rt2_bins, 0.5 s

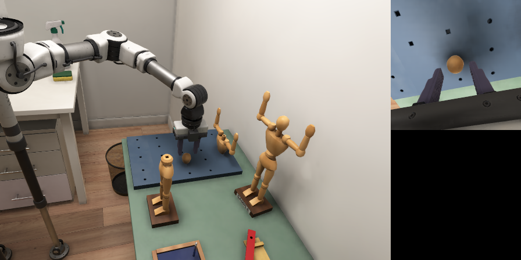R 737 44 838, 0 0 -100, 99 16 0, 47. Base. Camera 600 -674 1457, 17 80 -58, 99 -13 11

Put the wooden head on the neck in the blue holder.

0 127 128 102 128 128 128 146 128 128 128
